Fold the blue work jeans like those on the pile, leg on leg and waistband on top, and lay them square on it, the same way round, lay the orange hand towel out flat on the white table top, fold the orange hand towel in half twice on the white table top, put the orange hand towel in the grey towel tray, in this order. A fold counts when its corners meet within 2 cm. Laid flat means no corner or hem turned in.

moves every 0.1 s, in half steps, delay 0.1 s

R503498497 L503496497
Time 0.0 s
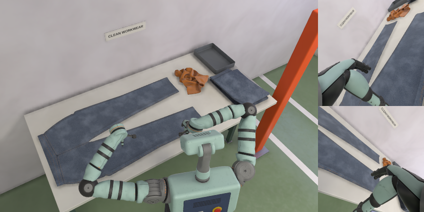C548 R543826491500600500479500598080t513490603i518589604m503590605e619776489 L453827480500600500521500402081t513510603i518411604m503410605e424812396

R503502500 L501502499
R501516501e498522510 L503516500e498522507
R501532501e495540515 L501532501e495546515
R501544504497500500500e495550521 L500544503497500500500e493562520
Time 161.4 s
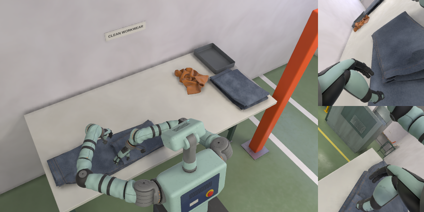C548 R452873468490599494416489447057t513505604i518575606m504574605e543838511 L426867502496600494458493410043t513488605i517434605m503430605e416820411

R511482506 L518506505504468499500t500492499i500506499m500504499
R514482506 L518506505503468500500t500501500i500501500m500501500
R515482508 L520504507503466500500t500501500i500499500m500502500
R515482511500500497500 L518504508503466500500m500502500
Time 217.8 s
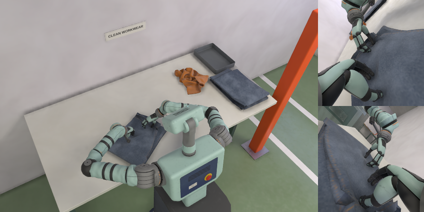C548 R488880539477597493408476470037t512515605i518564605m504565605e591849545 L459881518500600501451501413037t512486605i518436605m503436605e417831432

R500502506 L503500497500494500500
R498500510500502500500 L504500496499492501500
R496500514 L507500496499490501500i500501500m501500500
R496502517500502500500t495493500 L509500495500486500500
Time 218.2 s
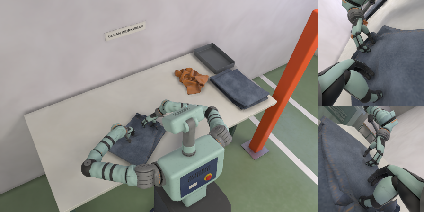C548 R487880540477597493408476470038t513514604i518564605m504565605e590848545 L459881518500600501454501411037t512486604i518436605m503435605e417831431

R494500517501504501500 L510500493499482499500t501501501i500500501
R492500518501504501500t495494500 L513500491499480499500t501496500i500503500m500502499
R491500519500504500500 L513500491500480500500t501492499i499505499m500504499
R489500518500504500500 L513500491500480500500t501493499i499505499
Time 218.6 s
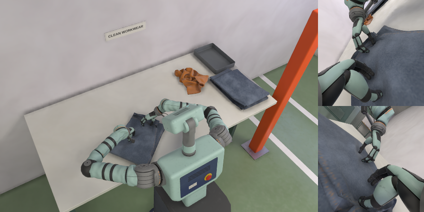C548 R485880544477597493407476473038t513513604i518564605m504565605e588848545 L461881516500600501468501405035t512484604i518436605m504436605e417831431

R489500515501504501500t495495500 L515502492500480500500t501497500
R491500514501504501500t498502501i500498500m500499500 L515500492500480500500
R491500514501504501500t500508499i500495499m500497499 L515500492499480501500t501502501i500501501
R490502512501504501500t500512499i500494499m500496499 L517500492497480500500
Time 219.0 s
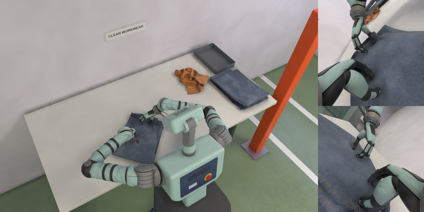C548 R483880547477597494406476476038t513513605i518563605m504564605e586848545 L464881515500600501483501401028t512479603i517439604m504439605e417832431

R487500509499504501500t500509498 L517500492499480499500
R485498508499504501500t499504500i500498500m500498500 L516500491500480500500i501500500m500501501
R487498506501504501500t499501500m500498500 L517500490500480500500
R488498505501504501500t499499501i500500501 L520500490500480500500
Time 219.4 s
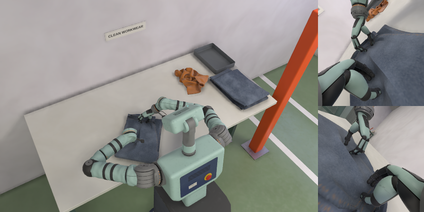C548 R480880549477597495405476479025t514521603i518558604m504561605e583848545 L467881514500600500498500400028t512480604i517440605m504439605e418834433

R488498505500504500500t499499500 L520500490500480500500m500502500
R487500504500504500500 L519500491500480500500
R487500501501504501500t498499500m500499500 L519500491499480499500
R487498501501504501500 L522502491499482499500
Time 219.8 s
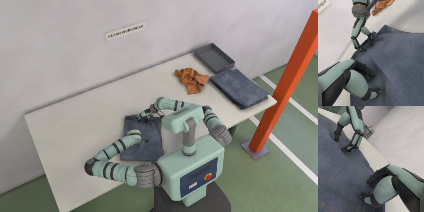C548 R477880550477597495405476482026t515520604i518558605m504560605e581847545 L470881512499600501514501401028t512480604i518439605m504440605e419836436

R489498499500504500500 L523502490500482500500i500501500
R489500499500504500500 L523500490500480500500
R489500497501504501500 L522500491500480500500
R490498495501504501500 L523500490499480499500
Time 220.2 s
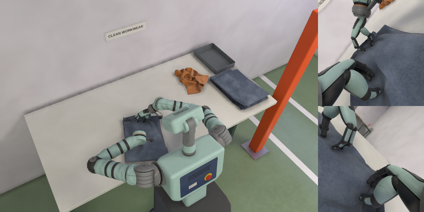C548 R474880550477597496404476485027t514519604i518558605m504559604e578847545 L474881510500600501528501404028t512479604i518439605m504440605e422838440

R490498495500504500500i500501500 L523500490499480499500
R489500494499504501500t499500501 L523502490499480501500
R489500491499504501500 L525502488499480501500
R491498490500504500500t500501500 L523500490499482499500
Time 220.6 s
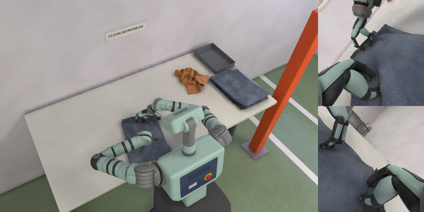C548 R472880549476597497404476488028t513518605i518559605m504559604e577847545 L478881509499600500543501410027t512479604i518439605m504440605e425840446

R492500491501504501500 L522500491499484499500
R493500493501504501500i500499500 L519502491499486499500
R496500493 L516500494500490500500
R497500494
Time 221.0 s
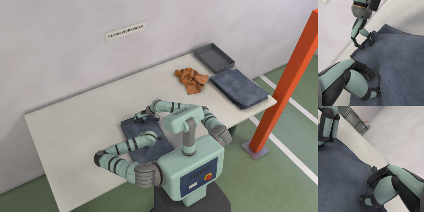C548 R470880548476597498403476490028t512517604i518559605m504558604e576847544 L482881507500600500553500415027t512479604i518439605m504440605e428841452

hold
hold
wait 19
R500488497499502499500 L503490497
R501476499 L502478496
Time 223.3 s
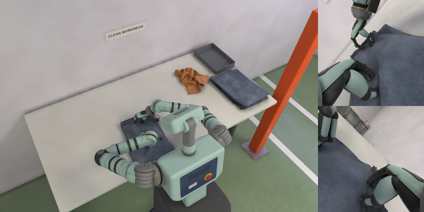C548 R470880548476597498403476490028t512517604i518558605m504558604e575847544 L482881507499600501554501416027t512479604i518439605m504440605e429841453

R503464500500502497500 L499464496
R506452500500504497500m500500501 L496452498499498499500
R507454502497510494500t500499500i500502500m500502501 L493454498497498497500t500502500i500499500m500499500
R508462503496514493500i500503500m500503500 L490462501497500494500t500502500i500498500m500497500
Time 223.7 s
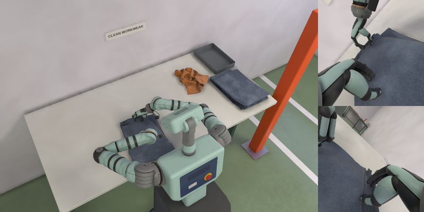C548 R471873548478598498403478493027t513518604i518558605m504559605e575843546 L482874507500600500554500416028t513481604i518440605m504441605e428835454

R512470508495518491500t500495500i500507500m500506500 L486468505498502491500t500505500i500495500m500494500
R515474511491520490500t500498500i500503500m500503500 L484472509496502490500t500503500i500497500m500497500
R518476514491522490500t500496500i500505500m500505500 L481476512496502490500t500504500i500496500m500496500
R520478517491522490500i500502500m500502500 L478476515496502490500i500498500
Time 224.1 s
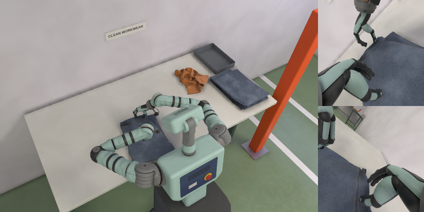C548 R473866550485599496401485507035t513515604i518563605m504563605e576837548 L479867508506600498553495416036t513484604i518436605m504436605e425831452

R522480518491520490500t500497500i500503500m500503500 L477478516496502490500t500503500i500497500m500497500
R522480518492520491500 L476480519496502490500
R522484518492522491500t500498500i500502500m500502500 L473482521496502490500t500502500i500498500m500498500
R520484519492522488500t500497500i500502500m500502500 L473484521496502490500t500502500i500498500m500498500
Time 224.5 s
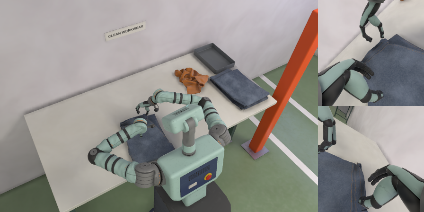C548 R478862554491599491403493524041t512513604i518566605m504566605e578831550 L474863512514599494551487415041t512487604i518433605m504434605e422829448

R519486518492520488500t500498500 L475486523496502490500
R518488516491520490500t500498500i500502500m500502500 L473488524498502489500t500502500m500498500
R516490515491522490500 L476490524498502489500i500499500m500499500
R514492512492522491500t500498500i500502500m500502500 L479490524498502491500t500502500i500498500m500499500
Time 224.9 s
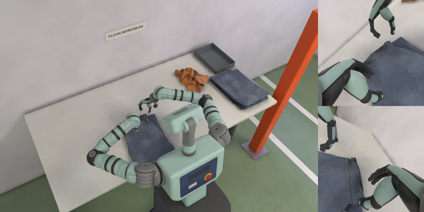C548 R482860558497599485408504540045t512511604i518568605m504568605e578827551 L468860518523597490548480415045t512489604i518432605m504432605e422830446

R510494508492520491500 L480494523498502491500m500499500
R505496506491520490500t500498500i500502500m500502500 L483496523496500490500t500502500m500498500
R503496503489522491500i500501500 L483496523495500491500i500499500e511512515
R501496501487522495500t500498500i500502500 L486496523495502494500t500502500i500499500m500498500
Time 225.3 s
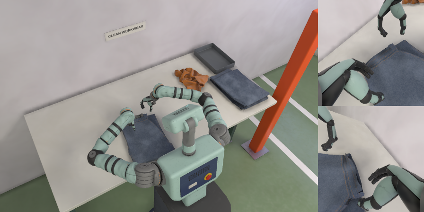C548 R484859560501598479416512552048t512509604i518570605m504570605e577823552 L463859523529595488545475414048t512491604i518430605m503431605e422830447

R500496500487520495500i500501500m500501500 L487498525495502494500i500499500
R501498501487520495500i500502500m500502500 L489498524495502494500t500502500i500498500m500498500
R500498503486520496500i500501500 L489498524493502493500m500499500
R500498503486520496500t501498500i500502500 L490500525493500493500t500502500i500498500m500498500
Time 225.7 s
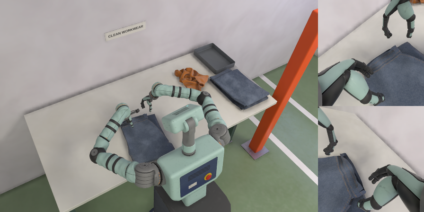C548 R484859561501595468427523565051t512507604i518571605m504571605e575821551 L460859529535592482542467415052t512493604i518429605m503428605e425831451

R501498501487520495500i500501500 L492500527495500494500m500499500
R503500500487522495500t500498500i500502500m500501500 L492498527495502494500t501502500i500498500m500498500
R501500499486522496500i500501500 L492500527496502493500i500499500m500499500
R500500500487520498500t500498500i500502500m500502500 L492500527496500493500t500502500i500498500m500498500
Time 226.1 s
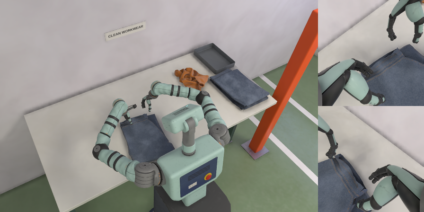C548 R484859562499591458440533573054t513506604i518573605m504573605e573819551 L457859535540588476539460417055t512494604i518427605m503427605e428830457

R500500500487520495500i500501500 L494500527493500493500i500499500m500499500
R501500501487520495500t500498500i500502500m500502500 L496500528493502493500t500502500i500498500m500498500
R503502500486520496500i500501500 L494502529495502494500m500499500
R501504499486520496500i500501500m500502500 L497504530495500494500m500499500
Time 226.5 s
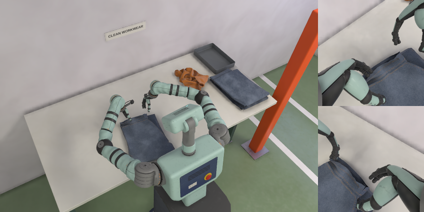C548 R484860562494586449453542577058t513504604i518575605m504575605e571818551 L456860542545584471535453419058t513496604i518425605m503425605e433829463

R501502499489518497500t500499500i500501500m500501500 L497502527496500496500m500499500
R501502499492516497500t500499500m500501500 L498502521496500496500t500501500i500499500
R501502499494512497500 L502500514497500497500
R502500496496508498500 L502500509499500499500
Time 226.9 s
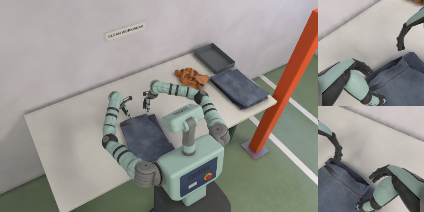C548 R483861562488581443465551579060t513503604i518576605m504576605e570818551 L455861548549580467532448421060t513497604i518424605m503424605e439827470

R502498496497504500500 L500498503
R500496497
hold
hold
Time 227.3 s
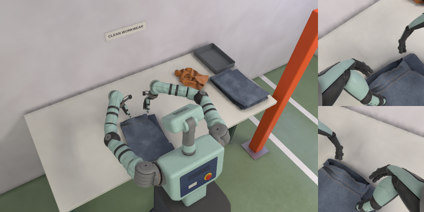C548 R483862562487580441469553579061t513503604i518576605m504576605e570818551 L455862550550580466532447421061t513497604i518424605m503424605e441826472

hold
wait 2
R504496499
hold
hold
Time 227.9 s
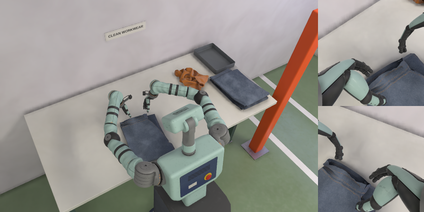C548 R484861562487580441469553579061t513503604i518576605m504576605e570818551 L455862550550580466532447421061t513497604i518424605m503424605e441826472

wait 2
R500494497e493506501 L503494497e503506506
Re494510505 Le498512507
Re497512508 L500494497e493514507
R501494499e497514511 Le490516507
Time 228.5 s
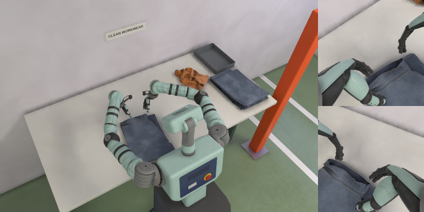C548 R483861562487580441469553579061t513503604i518576605m504576605e570819551 L455862550550580466532447421061t513497604i518424605m503424605e440828473

Re498518513 Le487520509
Re496520514 Le485522511
Re495522515 Le484524512
Re494524517 L503492497e485526513
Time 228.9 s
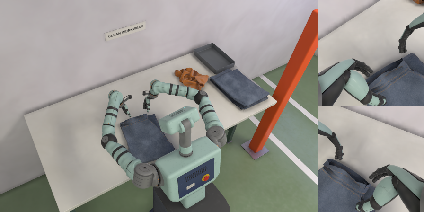C548 R484861562487580441469553579061t513503604i518576605m504576605e571822554 L455861550550580466532447421061t513497604i518424605m503424605e436832474

Re494524517 Le484526515
Re494524517 Le484524515
Re492524515 L500496497e485522513
Re491524514 L500496497e488522514
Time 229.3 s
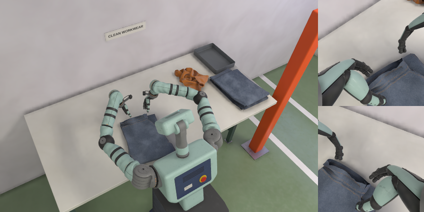C548 R484861562487580441469553579061t513503604i518576605m504576605e571827558 L455861550550580467532447421061t513497604i518424605m503424605e432838476

R502496496e491522511 Le491520514
Re491522511 Le492518512
R501498499e491520508 L503498497e495516513
Re490516507 L500500497e497514511
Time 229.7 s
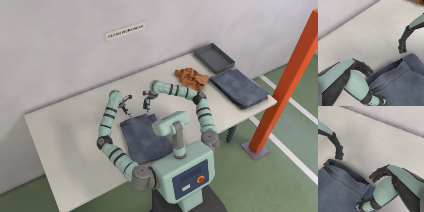C548 R484861562487580441469553579061t513503604i518576605m504576605e570832561 L455861550550580467532447421061t513497604i518424605m503424605e428842478

R501498499 Le500510508
hold
hold
hold
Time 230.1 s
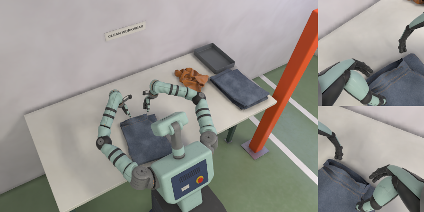C548 R484861562487580441469553579061t513503604i518576605m504576605e570833562 L455861550550580466532447421061t513497604i518424605m503424605e427844479

hold
hold
R497502500499500499500 L500502503499500499500
R494504503496500498500 L497504506497502497500
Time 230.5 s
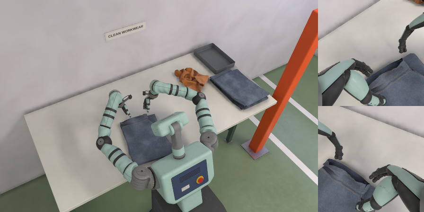C548 R484861562487580441469553579061t513503604i518576605m504576605e570833562 L455861550550580466532447421061t513497604i518424605m503424605e427844479

R490508507493500498500 L492508510494502497500
R487514509492500497500 L492514512492500497500
R485518511490500495500 L491518514490500498500
R487520509489502497500 L492520512489500497500
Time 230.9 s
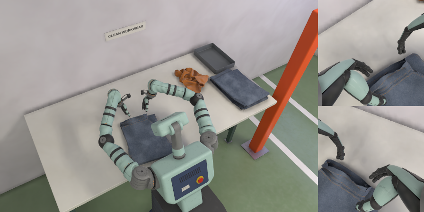C548 R481864564489576437470558576061t513503604i518576605m504576605e566835562 L453864553552576462530442424061t513497604i518424605m503424605e430844482

R490520507489502497500 L495520510489500497500
R494522503489502497500 L497522506489500497500
R497524500492500497500 L499524499492500497500
R500526497492500497500 L502526496492500497500
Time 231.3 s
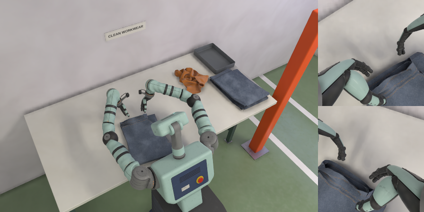C548 R479869565490571430473566570061t513503604i518576605m504576605e562838561 L452869555554571455527434430061t513497604i518424605m503424605e435844486

R502524496492500497500 L502526496492500497500
R503526497494500497500 L502526496493500498500
R503522494496500498500 L502522493
R502516493 L503516492
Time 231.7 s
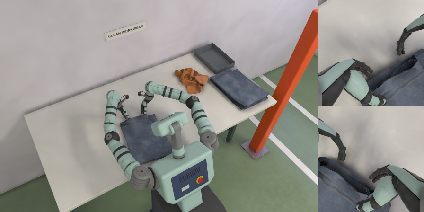C548 R479876565492567426474570566061t513503604i518576605m504576605e560841561 L452876555556567451526430434061t513497604i518424605m503424605e437846488

R502512493 L503510492500500500500
R503508494 L503508492
R504502496
hold
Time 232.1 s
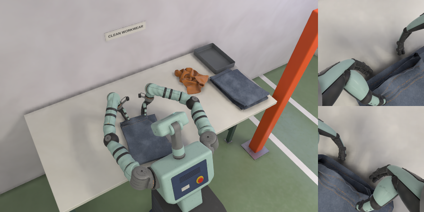C548 R479878564492566426474571566061t513503604i518576605m504576605e561843562 L452879554556567451526429434061t513497604i518424605m503424605e436849487

R500498497
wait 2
R501496499
hold
R500498497 L502498496
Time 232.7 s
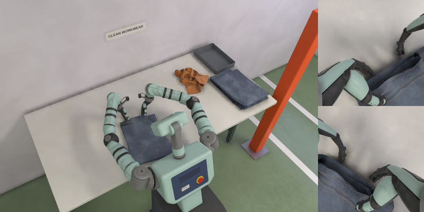C548 R479879564492567426474571566061t513503604i518576605m504576605e561843562 L452879554556567450526429434061t513497604i518424605m503424605e436849487

R497498494 L502498493
R498500491 L500500492
R498500491 L500502492
R495500491 L500502492
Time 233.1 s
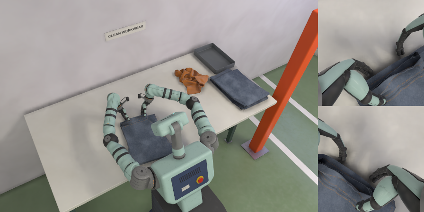C548 R478879563492567426474571566060t513503604i518576605m504576605e561843561 L452879553555567451526430434061t513497604i518424605m504425605e435849486

R496500490 L499502490m500498500
R501500489 L502502487
R503500489m500503501 L504500486m499496500
R505500487 L505500487m499495501
